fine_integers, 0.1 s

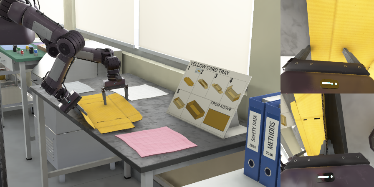R 362 -84 827, 68 13 -72, -71 -13 -69, 2. L 537 110 830, 9 2 -100, -98 -18 -9, 110. Base. Camera 342 -2146 1523, 14 95 -28, 99 -14 0
36243,-8350,82719,-19028,15843,-6354,216,53749,11045,82970,-23527,19697,-871,10953,0,0,0

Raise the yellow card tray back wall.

36644,-8251,82759,-18882,15873,-6496,2,53140,10732,83478,-23577,19912,-707,10874,-6,3,2
